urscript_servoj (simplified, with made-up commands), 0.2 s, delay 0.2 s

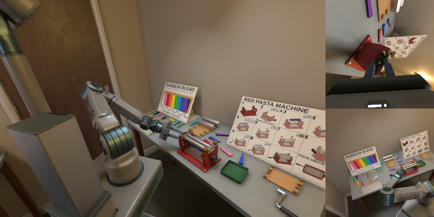R joints -63 64 -58 142 -70 17 -124, 393 -153 877, 17 -91 -39, 46 -27 85, 25. Torso joints 492. Base. Camera -309 -415 1371, 82 42 -38, 40 -91 -13
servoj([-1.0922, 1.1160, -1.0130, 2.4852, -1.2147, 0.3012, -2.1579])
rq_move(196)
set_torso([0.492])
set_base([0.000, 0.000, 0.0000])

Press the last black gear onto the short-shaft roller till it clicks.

servoj([-1.0794, 1.0766, -0.9758, 2.4661, -1.1692, 0.3651, -2.2044])
rq_move(255)
set_base([0.000, 0.000, -0.0033])
